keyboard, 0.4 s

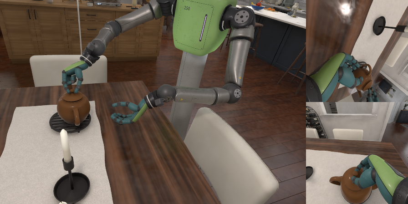R -294 473 760, 11 81 -58, -98 0 -19, 7, tips 15 31 124, 16 60 125, 6 45 63, -10 43 56, -22 42 51. L -98 500 677, -100 -3 7, 5 -94 33, 33, tips 15 -23 124, 21 -71 125, 4 -71 125, -13 -71 121, -27 -73 109. Camera 640, 6 54 84, 99 -12 0

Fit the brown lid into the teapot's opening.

R> f6 x7
